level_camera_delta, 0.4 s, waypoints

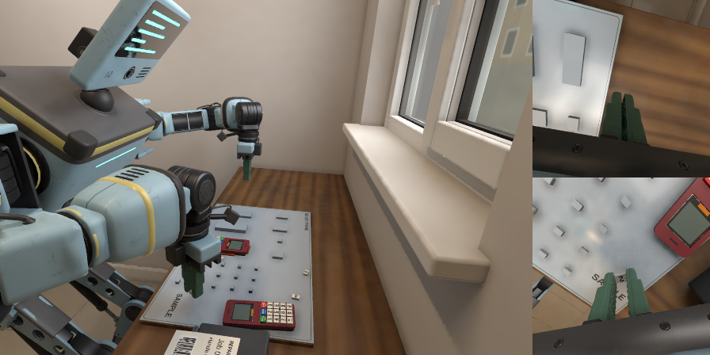R -123 408 484, 0 100 0, 76 0 -65, 14. L -49 346 963, 0 100 0, 12 0 99, 3. Base. Camera 460, 2 34 94, 100 -4 0

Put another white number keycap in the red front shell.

R504496576500409501495 L500500500500500500504 B500500500
